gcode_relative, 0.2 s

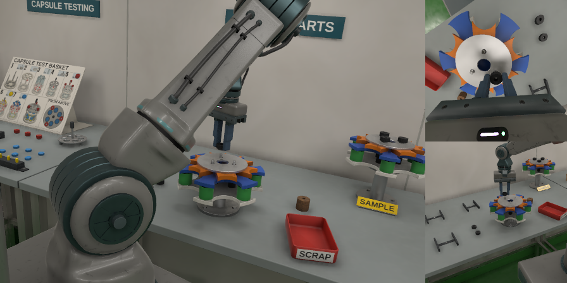R 588 114 172, 1 2 -100, 25 97 2, 25. Base. Camera -242 -330 476, 83 47 -30, 52 -85 8

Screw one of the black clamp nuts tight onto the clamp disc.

G91 G1 X1.0 Y-1.1 Z-2.6 A0.0 B0.0 C0.0 S0.1
